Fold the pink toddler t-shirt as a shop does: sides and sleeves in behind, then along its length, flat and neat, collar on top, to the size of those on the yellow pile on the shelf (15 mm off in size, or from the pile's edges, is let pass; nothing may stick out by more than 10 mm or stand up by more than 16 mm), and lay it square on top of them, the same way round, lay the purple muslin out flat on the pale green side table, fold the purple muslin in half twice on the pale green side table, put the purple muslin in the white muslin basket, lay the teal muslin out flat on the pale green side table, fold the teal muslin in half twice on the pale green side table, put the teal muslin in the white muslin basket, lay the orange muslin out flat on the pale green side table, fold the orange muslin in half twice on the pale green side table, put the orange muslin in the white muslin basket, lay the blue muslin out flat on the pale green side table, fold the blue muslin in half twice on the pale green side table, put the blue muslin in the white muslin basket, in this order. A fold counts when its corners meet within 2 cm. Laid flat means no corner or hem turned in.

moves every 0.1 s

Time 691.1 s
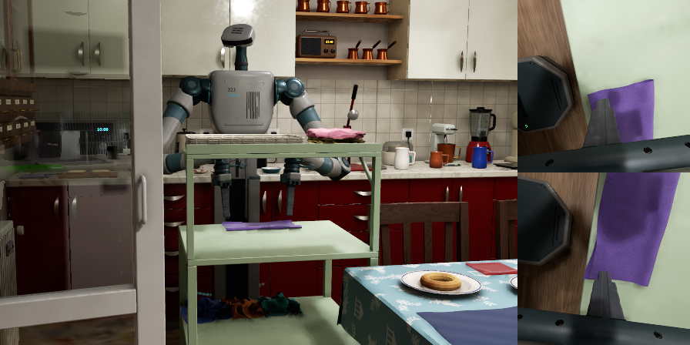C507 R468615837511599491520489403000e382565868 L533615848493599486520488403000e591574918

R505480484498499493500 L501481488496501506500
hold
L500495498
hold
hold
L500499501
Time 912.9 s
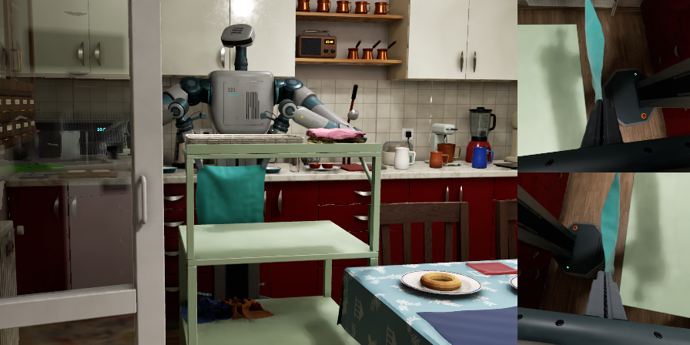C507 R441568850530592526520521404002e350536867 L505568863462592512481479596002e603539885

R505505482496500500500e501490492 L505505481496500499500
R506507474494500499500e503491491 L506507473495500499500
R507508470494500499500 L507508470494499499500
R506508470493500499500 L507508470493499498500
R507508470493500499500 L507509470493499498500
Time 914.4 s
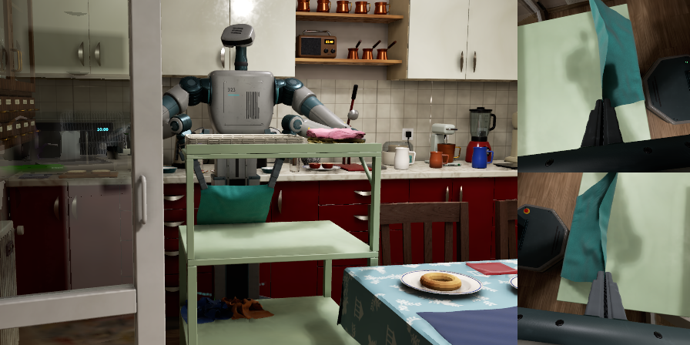C507 R448585812535594500521492402002e358540861 L513585825468594486480508598002e601540884

R508518466488500498500 L508518466488500497500
R507518465487500498500 L509518465487500497500
R507518465487500497500 L508518465487500497500
R508518465487500497500 L508518465487500498500
R508518465487500497500 L508518465487500498500
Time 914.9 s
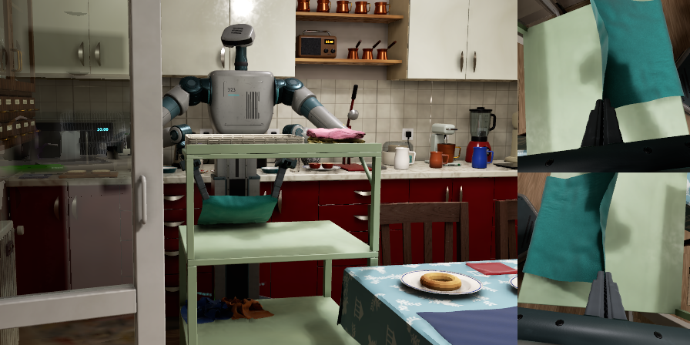C507 R451593797538591484520475405002e361544862 L516592810471591470481525595002e599543885

R508517465487501497500 L508517466487500498500
R507514466487501497500 L508515466487500497500
R507511467487501498500 L508511467487500497500
R506509468487500498500 L507509468487500497500
R507508468487500498500 L507508469487499498500
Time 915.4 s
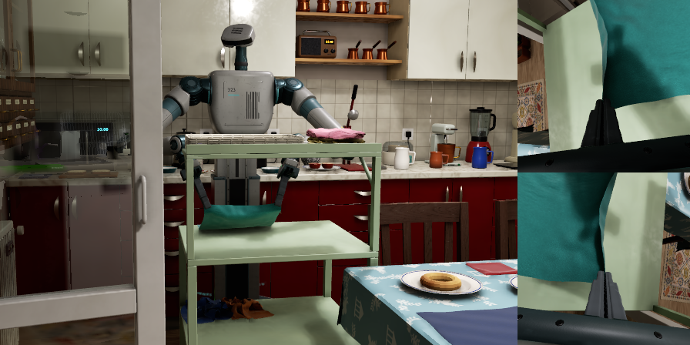C507 R454598783541586469519459411002e364548863 L519598796475586455482541589002e597546886

R507508468487500497500 L507508469487499498500
R507507470487500497500 L507508470487500498500
R505505479 L506505478
hold
hold
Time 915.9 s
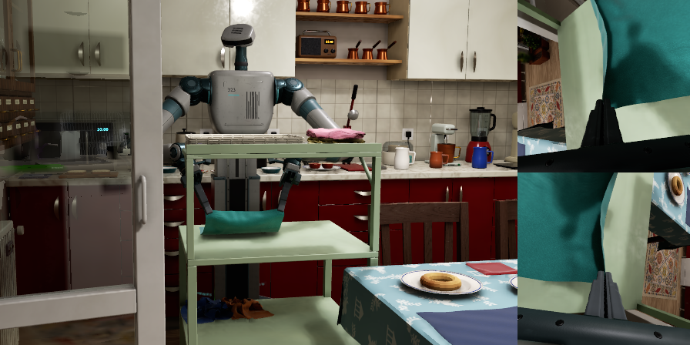C507 R456601774543580459518447417002e367551863 L521601787476580445483553583002e595549886

hold
R500498501499500500500
hold
hold
R499500511498500500500 L497500511497500499500
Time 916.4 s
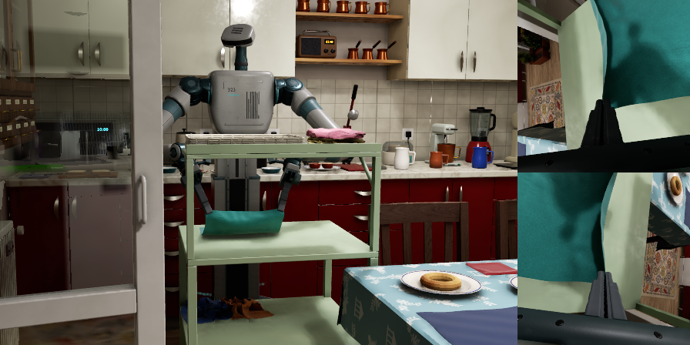C507 R456601774543580458518447417002e367551863 L521601787477580445483553583002e595549887

R497501522496500499500 L495501522495499499500
R495501531495500499500 L493502531494499499500
R494500534494500498500 L493501534494499499500
R494501534494500498500 L493502534494500499500
R494503533494500498500 L493503533494500499500
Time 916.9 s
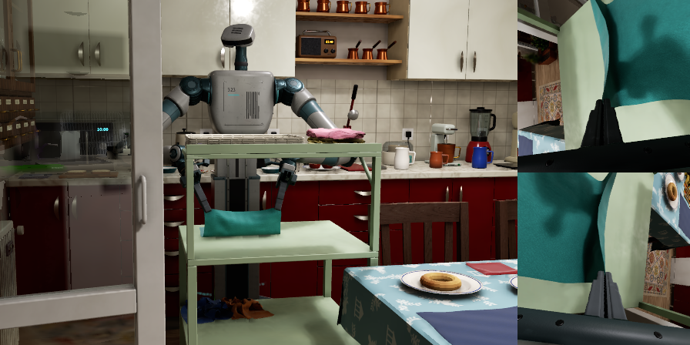C507 R454602785545576452516441421002e360554872 L518602799478576438483559579002e597554894

R495505531493500498500 L493505531493500499500
R495507531493500499500 L494508531493500499500
R494509530493500499500 L494510530493500498500
R494510530493500499500 L494510530493500498500
R494511530493500498500 L494510530492500498500
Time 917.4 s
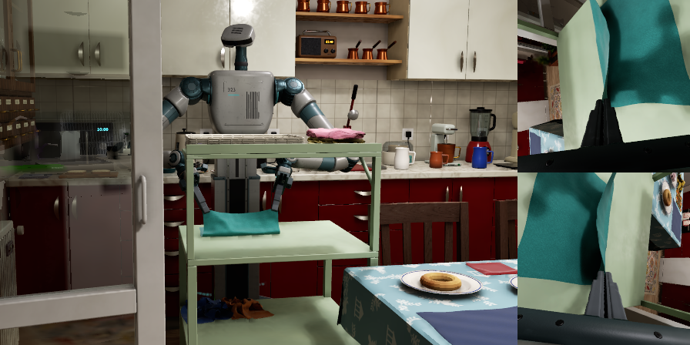C507 R452605797546570446515433427002e354557885 L516605810480570431485567573002e598561905

R495511530492500498500 L494511530492500499500
R495511530493500498500 L494512530493500499500
R495513530493500499500 L494513529493500499500
R495514529494500499500e498516542 L494514529494500499500
R495514528494500499500e503519545 L495514528494500499500
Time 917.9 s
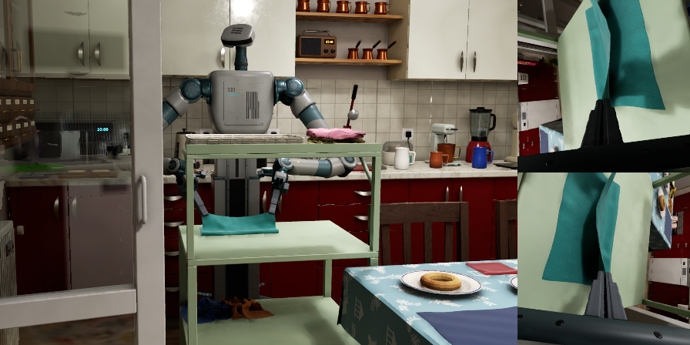C507 R449611809548564440514427434002e350561899 L513611822481564425486574566002e598569917

R496510521e504516536 L496510521
Re503510521 L498505512497500499500
hold
L500500501
hold
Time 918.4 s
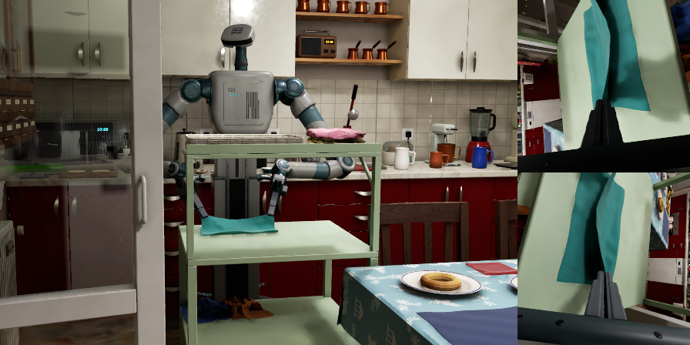C507 R448613813548562438513425435002e351565909 L512613826481561423487576564002e597572923

R500499501499500500500
hold
hold
hold
R501502504499500500500e504506508 L500502504499500500500
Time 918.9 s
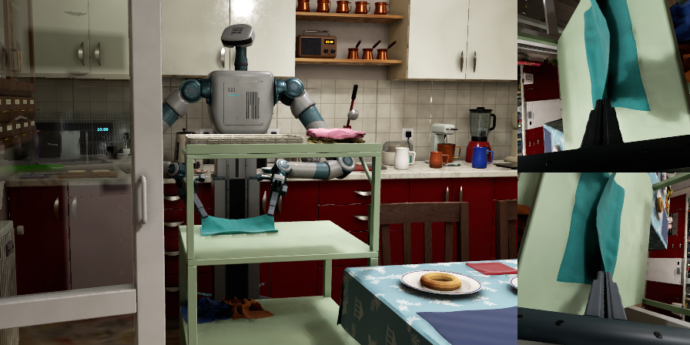C507 R448613813548561437513424436002e351565909 L512613826481561423487576564002e597572923

R500504508498500500500e508511519 L500505509
R499507512497500499500e512516529 L499507513498500500500
R499507514497501499500e514517534 L499507515497500500500
R498507514497501499500e515517534 L499508514
R498508514497501500500e515515534 L500508514497501499500
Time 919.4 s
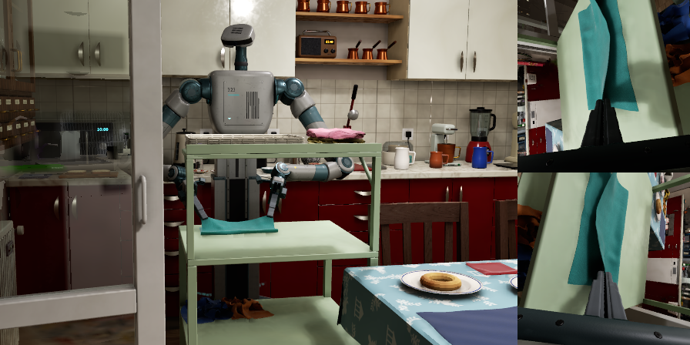C507 R448616817548559435512422439002e355570919 L512616831481559422487578562002e597573927

R498509514496501500500e516515536 L499510514496501499500
R498510514494501499500e517514538 L499510514494500499500
R498510514494500499500e518513539 L498511515494500499500
R498510514494500499500e517511536 L498509514494500499500
R498507510495500499500e512507525 L499506511496500499500
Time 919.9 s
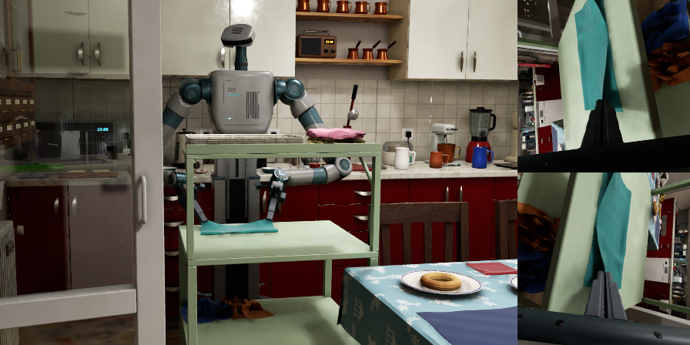C507 R447620823549554431512418444002e361575934 L511620836482554418488582556002e595576935

Re507504514
L500501502
hold
R500499501
hold
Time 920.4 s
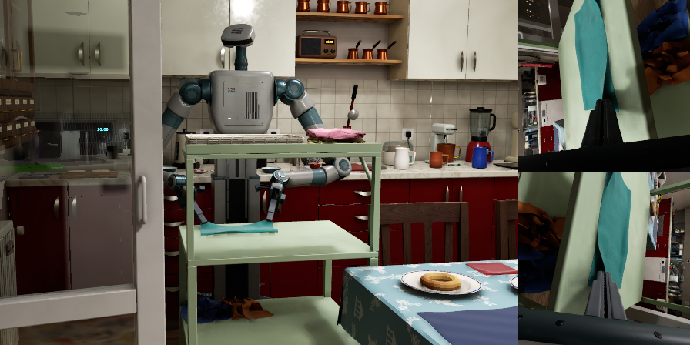C507 R447621823549552430511417446002e363576937 L511621837482553417489583555002e595577937

hold
R501497500500500500512 L500497500499500500512
R501496499e504503500 L501496499
Re504503500
L501498500500500500500
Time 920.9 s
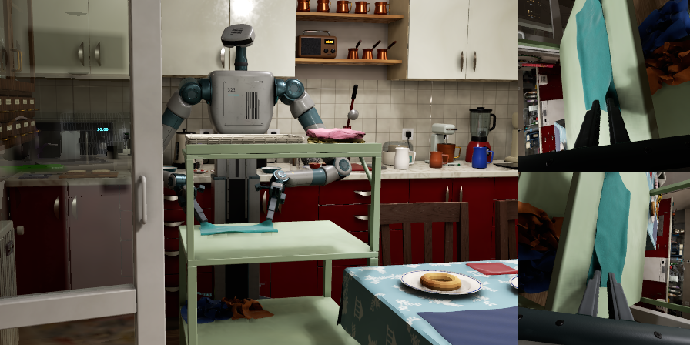C507 R447620823549552430511417445014e363577938 L511620836482553417489583555014e595577937

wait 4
L500499500
hold
hold
hold
R498499505e501500506 L501499506
R495498509e500499512 L501498511499500500500
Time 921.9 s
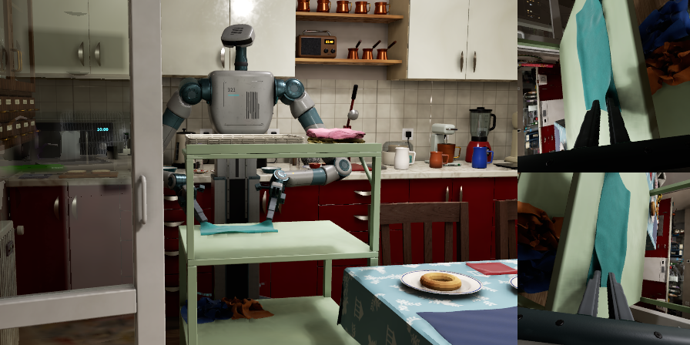C507 R447620823549552430511417445014e363577938 L511620837482553417489583555014e595577937

R493498513e500498517 L502498516
R492498515499500500500e499497519 L502498517
R492498514e499496519 L502498517499500500500
R492497514e499496519 L502497516
R493494513500499500500e499496516 L501495515
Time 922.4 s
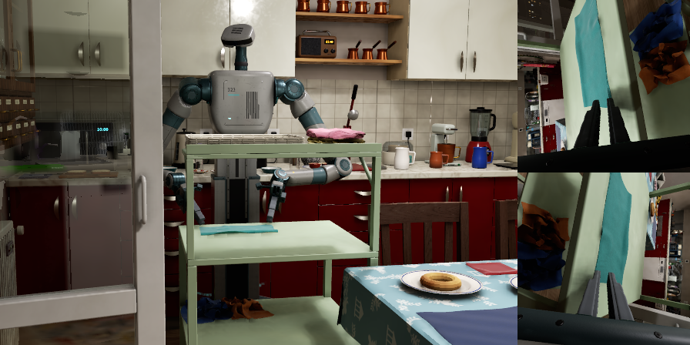C507 R444619829549552430511417446014e363576945 L512620843482552416489583554014e597576942

R495492513501499500500e498497513 L500492514501500500500
R496490512502499500500e498497511 L499489513502500500500
R496489512503499500500e499497510 L499489512503500500500
R496488511503499500500e499497509 L499488512503500501500
R496488511503499500500e499497508 L500489511
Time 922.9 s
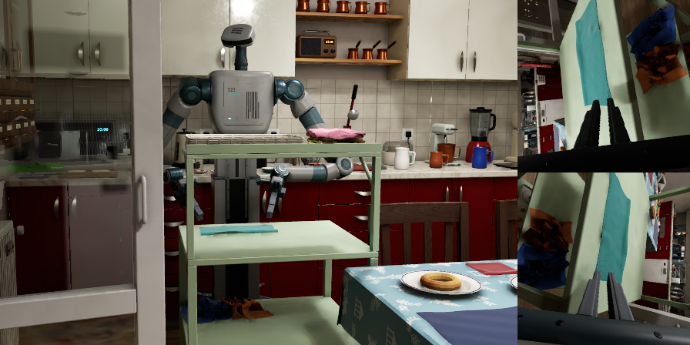C507 R442615833550554433512418444014e363574950 L512616848482554418489582557014e598576944

R498491509e499498506 L500491509502500501500
Re500499503
hold
hold
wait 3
L499499500
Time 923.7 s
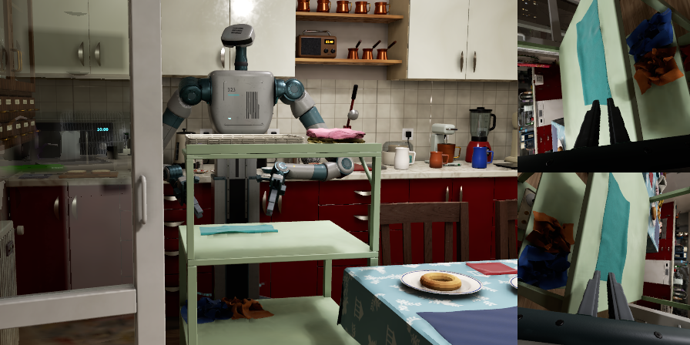C507 R441614835551555434512419442014e362574952 L512614850482555419488581558014e599575944

L499499500
hold
hold
R502499499502495504494 L500499496502494503494
R504499498504489507500 L499498491503488507500
R504498496506484510500 L499498486505484510500
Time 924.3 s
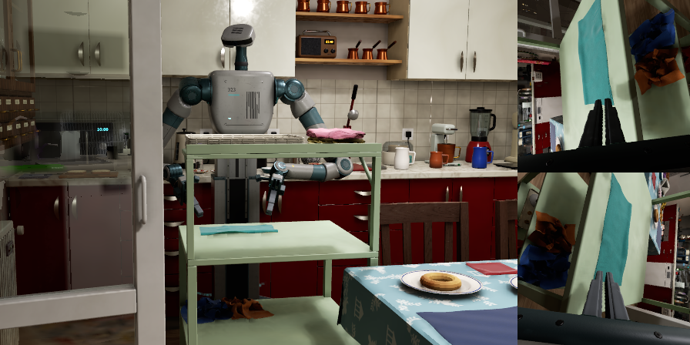C507 R442614835552557436517420442006e360573948 L512614848484556419483579558005e597577944

R504498496506482511497 L499498484506483511497e474515492
R504498497507482511500 L499498484506482511500e474514490
R505498498507482512500 L499497485506482512500e472514490
R505497498507482512500 L500497485506482512500
R505497498507482512500 L500497485506482512500
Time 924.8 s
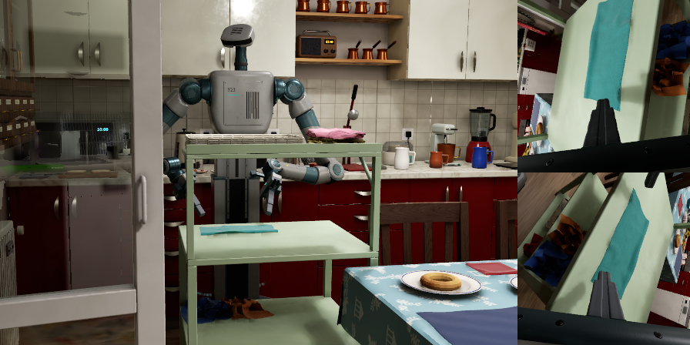C507 R444613833555571455543431442000e349566925 L511613841494561421456570557000e586582941

R505498498507482511500 L500498484506482511500
R505498498507482511500 L499498484506482511500
R505498497506481511500 L499497484506482511500
R505497497506481512500 L499497484506482512500
R505497497507481512500 L500497485506482512500
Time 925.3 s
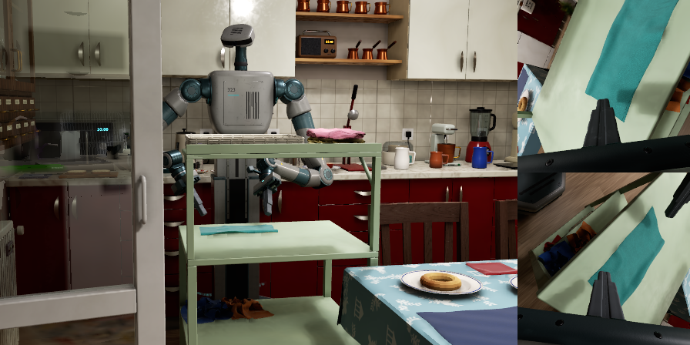C507 R446613831551582476567444451000e348560904 L511612835503567426433556549000e573587936

R505497497507482512500 L500498485506482512500
R506499497507482512500 L500499485506482512500
R506501497507482511500 L500501484506482511500
R506503497507482511500 L500503484506482511500
R505504497506482511500 L500504484505482511500
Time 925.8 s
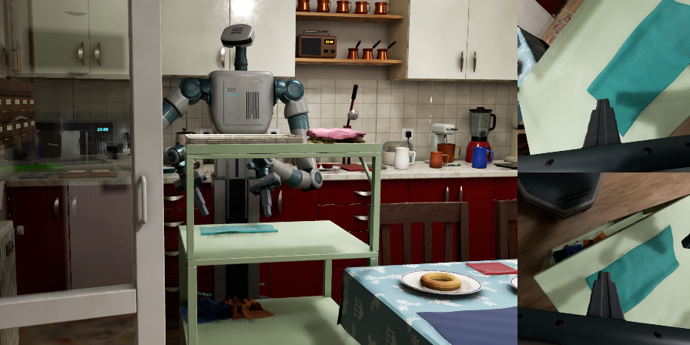C507 R448614829541591496585460466000e355558886 L510613828509574434415540533000e559590931

R506504497506482512500 L499504485505483512500
R505503497506482512500 L499504485506483512500
R506503497507482512500 L500503485506483512500e473498481
R505503497506482512500 L500503484506482512500
R506504497506482512500 L500504484506482511500
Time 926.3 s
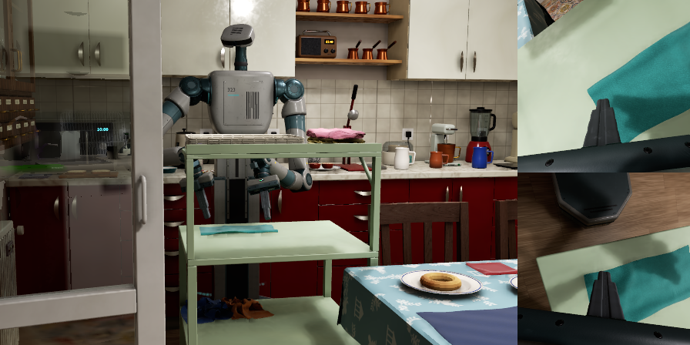C507 R450616828524596513596477486000e366557871 L510615821511581443404523514000e548590925

R506504497506482512500 L499504484506482511500
R506504497506482512500 L499504485506482511500
R506504497506482512500e535492468 L499503485506482512500
R506504498506482512500e534486466 L500503485505482512500
R505504497506483511500e531482466 L500504486505483511500
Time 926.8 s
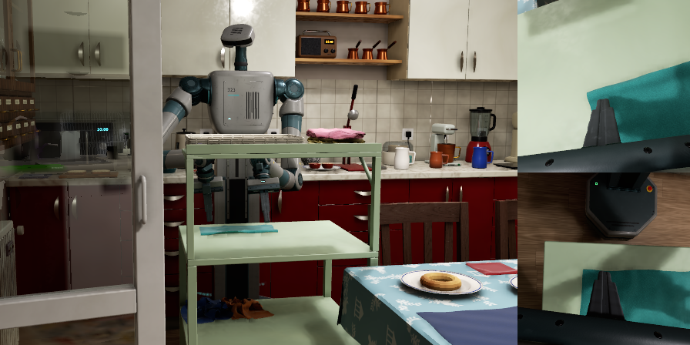C507 R452618826504597525599494510000e380555858 L509617814511588453401507490000e536588918

R503505498504488508500e522483474 L500507490504488508500
R502508499e513488484 L500509494
R500510501501498502500 L501510499
R501511501 L500510501
L501508502
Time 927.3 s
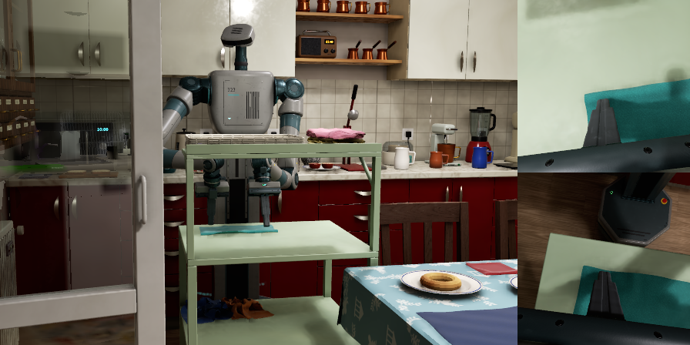C507 R452621826494596529598500520000e385551852 L509621811509590457402500479000e532587916

R501504501
L501501500
hold
hold
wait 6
R501500501 L501500501
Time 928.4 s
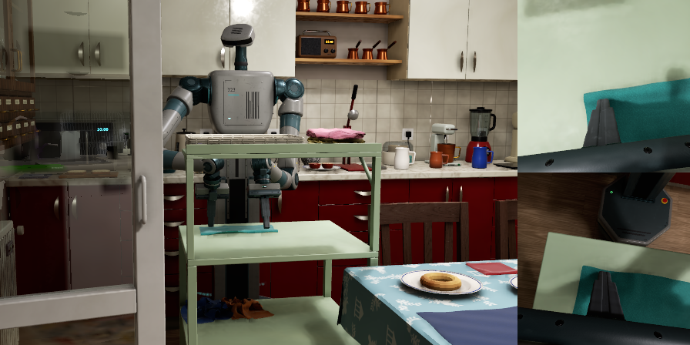C507 R453623826494596529598500520000e385551852 L509622811509590457402500480000e532587916

R501501501 L501501501
R502502502 L501503501
R502502502 L501503502
hold
hold
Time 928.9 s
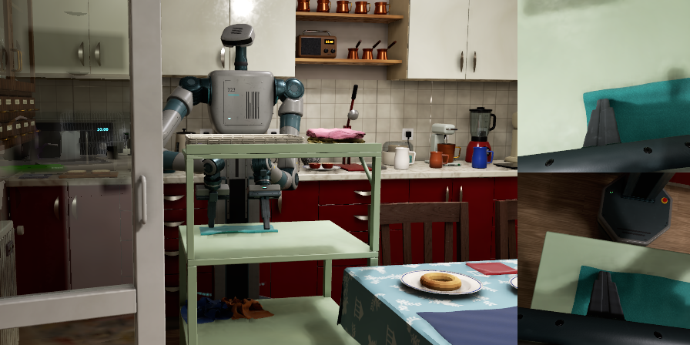C507 R453624826494596529598500520000e386551852 L509623811509590457402500480000e533587917

R500500501
hold
hold
hold
hold
hold
hold
L501499501
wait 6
R501499501
L501500501
R501500501 L500501501
hold
L500501501
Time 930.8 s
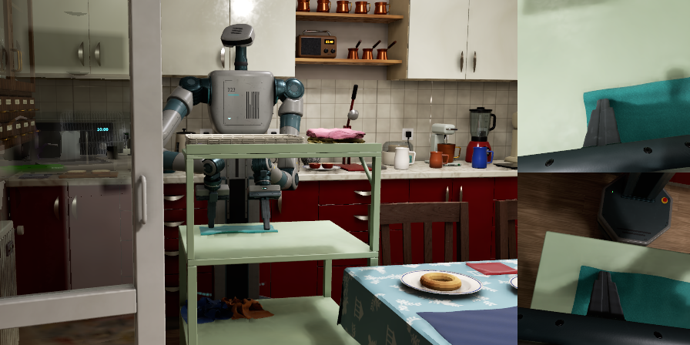C507 R453624826494596529598500520000e386551852 L509624811509590457402500480000e533587917

R501500502499501500500 L499500498500502501500
R501500503499505500500 L498500493500506501500
R501500505500508500500 L497500488500509501500
R502500506500510500500 L496500485499511500500
R502500507500511500500 L495500485499511500500
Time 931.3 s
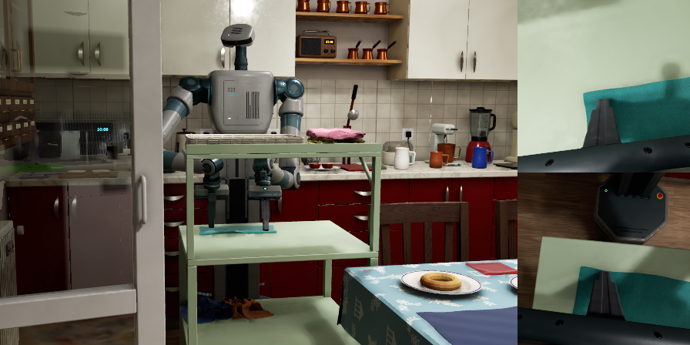C507 R453624827496596529599500512000e385552853 L508624808505590456401500489000e534586914

R503500508500512500500 L494500485499511500500
R502500508500512500500 L493500485500512500500
R503500508500512500500 L493500485500512500500
R503500507500512500500 L492500486500512500500
R503500507500512500500 L492500486500512501500
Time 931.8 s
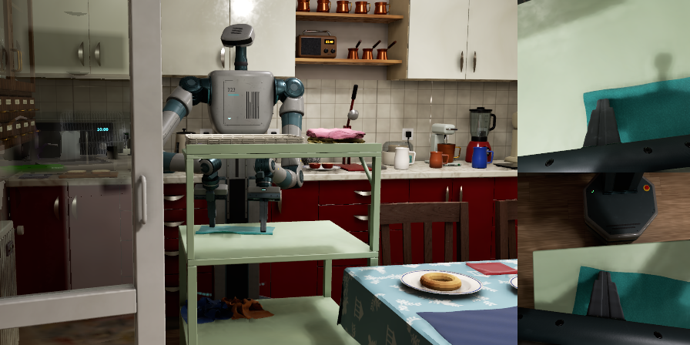C507 R454624829501596528600500495000e382554856 L505624801498590456400500505000e537584908

R503500507500512500500 L491499487500512501500
R503500508500512500500 L491499486500512501500
R504500508500512500500 L490499487500512500500
R505500508500512499500 L490499487499511500500
R505500507501512499500 L490499488499511500500
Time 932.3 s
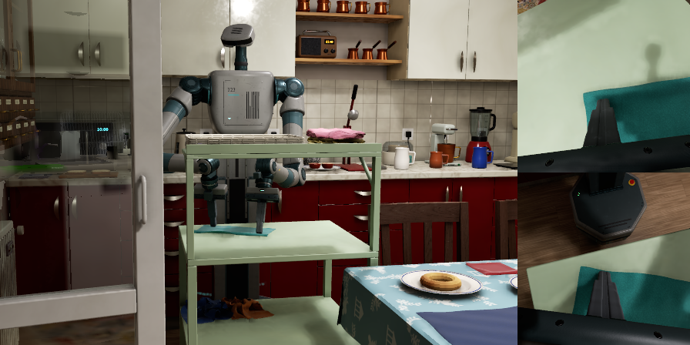C507 R455624832506596528598500479000e380555858 L501624796491590457402500521000e539581902

R505500507501511500500 L490499488499511500500
R504500506500510500500 L491499490500510500500
R503500505
L497499498500504501500
hold
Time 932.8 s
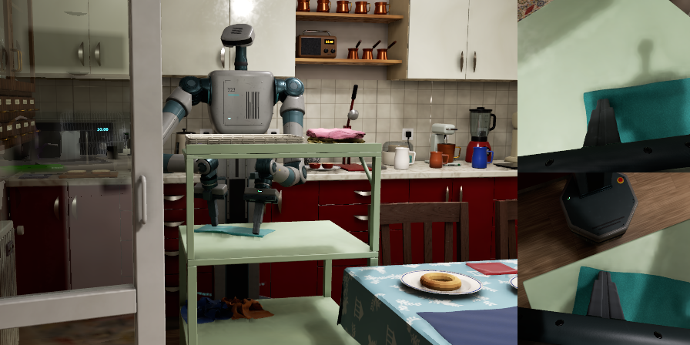C507 R456624833509596527595500469000e379556860 L498624792486590458405500531000e540578898

hold
hold
hold
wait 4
R502500503501504500500 L497500498500503500500
R503500505501507500500 L493500495500507499500
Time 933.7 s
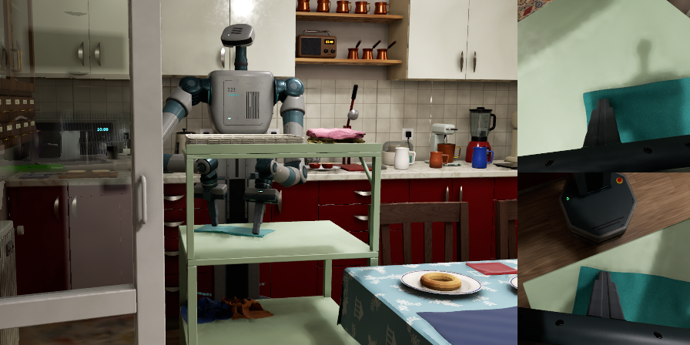C507 R457624833510596527594500467000e378556860 L498624792485590458406500533000e541578898

R504500506501510500500 L489500492500510499500
R505501507501511500500e500508508 L488501491500511499500
R505501507500512500500 L487501490500511500500
R506501507500512500500 L487501491500511500500
R506501507500512501500 L486500492500512501500
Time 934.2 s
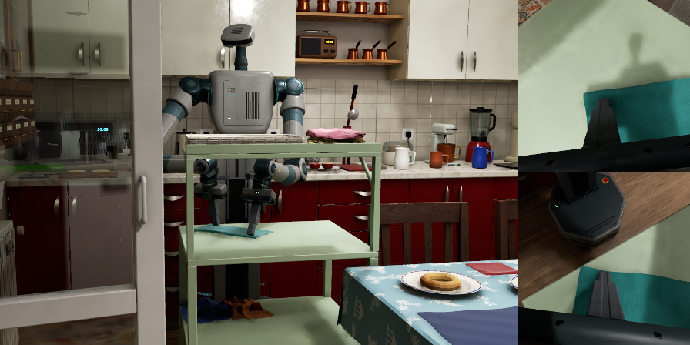C507 R458624835514596526588500453000e377559863 L493624788480590461412501547000e540575892

R507501507500512500500 L486500493500512500500
R507501507501512500500 L485500494500512500500
R507501507500512500500 L485501494500512500500
R506501507500512500500 L485501495500512501500
R507501507500512500500 L485500495500512501500
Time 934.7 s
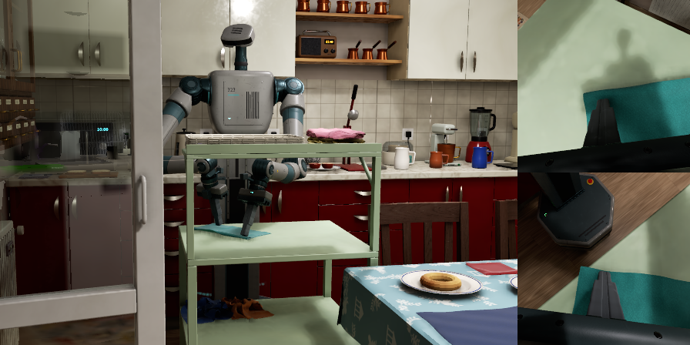C507 R461624838518596523579500439000e377561866 L487624785474590465421500561000e539571887

R507501507500512500500 L485500496500512501500
R507501506501512500500 L485500497500512500500
R508501506500512500500 L485501497500512500500
R508501506500512500500 L484501498500511500500
R508501507500511500500 L484501499500511500500
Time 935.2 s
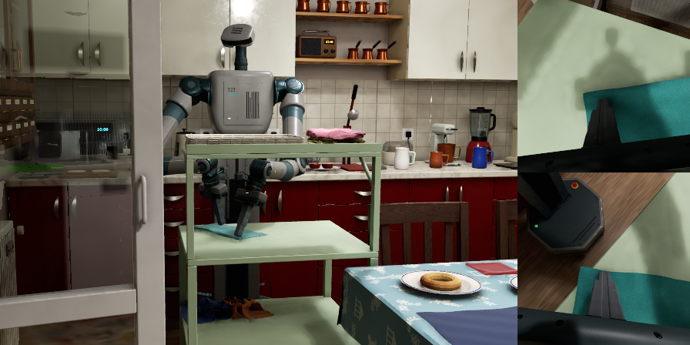C507 R463624839521596520568500427000e376563869 L481624784468590470432500573000e537567882

R508501507500511500500 L483501500500511500500
R508501506500512500500 L484501500500512500500
R508501506500512500500 L484501501500512501500
R508500506500512500500 L484501501500512501500
R508500505500512500500 L483501502500512500500
